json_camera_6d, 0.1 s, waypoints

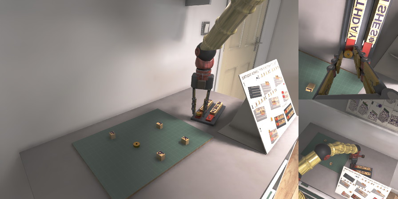R 238 54 854, 1 92 40, 94 13 -31, 31. Base. Camera 445, -1 -91 -40
{"arm": {"position": [0.238, 0.054, 0.854], "rotation": [0.337, -0.381, 0.861, 0.941, 0.125, -0.313], "gripper": 0.031}, "base": [0.000, 0.000, 0.000]}

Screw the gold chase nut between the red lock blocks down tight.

{"arm": {"position": [0.237, 0.054, 0.854], "rotation": [0.240, -0.394, 0.887, 0.971, 0.093, -0.222], "gripper": 0.018}, "base": [0.001, 0.000, 0.001]}
